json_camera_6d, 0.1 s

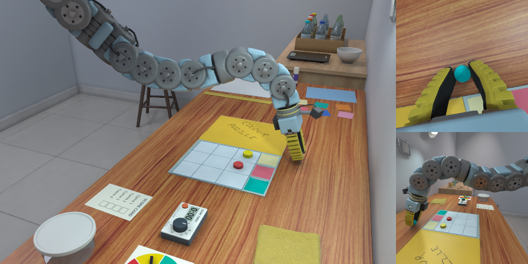R 302 67 1011, 32 90 31, -38 42 -82, 25. Camera 549, -1 -89 -45
{"arm": {"position": [0.302, 0.067, 1.011], "rotation": [0.867, -0.143, -0.478, -0.384, 0.419, -0.823], "gripper": 0.025}}

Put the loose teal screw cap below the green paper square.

{"arm": {"position": [0.293, 0.070, 1.005], "rotation": [0.866, -0.144, -0.478, -0.384, 0.419, -0.823], "gripper": 0.020}}
